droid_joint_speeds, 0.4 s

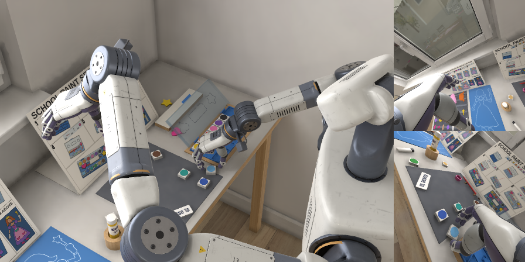R joints -25 68 -2 110 50 -36 16, 422 -414 30, 0 0 -100, 98 19 0, 42, tips 15 18 125, 24 75 125, 7 76 126, -10 40 66, -21 39 59. L joints 109 9 -73 70 69 -97 57, 625 -10 518, 0 0 -100, -100 0 0, 96, tips 15 12 123, 21 -106 124, 4 -106 125, -13 -107 122, -28 -104 102. Torso joints 660. Base. Camera 204 746 1310, 16 -70 -69, -98 -21 -1

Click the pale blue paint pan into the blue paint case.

[0.05, -0.05, -0.07, -0.05, -0.03, 0.03, -0.03, 0.55, 0.000, 0.000, 0.000, 0.000, 0.000, 0.000, 0.000, 0.000, 0.000, 0.000, 0.000, 0.000, 0.000, 0.000, 0.000, 0.00, 0.00, 0.00, 0.00, 0.00, 0.00, 0.00, 0.00, 0.000, 0.000, 0.000, 0.000, 0.000, 0.000, 0.000, 0.000, 0.000, 0.000, 0.000, 0.000, 0.000, 0.000, 0.000, 0.000, 0.000, 0.000, 0.000]
